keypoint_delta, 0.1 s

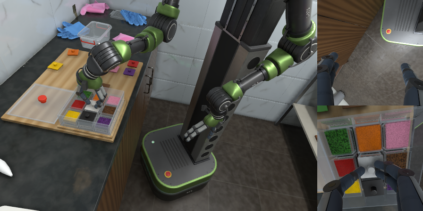R -187 598 577, 0 100 0, 98 0 -18, 20, tips 0 -19 145, 12 17 146, -12 18 147. L 278 750 563, -35 93 -15, 85 38 36, 126, tips 0 75 145, 12 -74 147, -12 -74 147. Base. Camera 1537, 9 71 70, 99 -12 0

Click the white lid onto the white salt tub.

R500498500495499501504499500t500499501i500503501m500502500 L500500500 B500500500
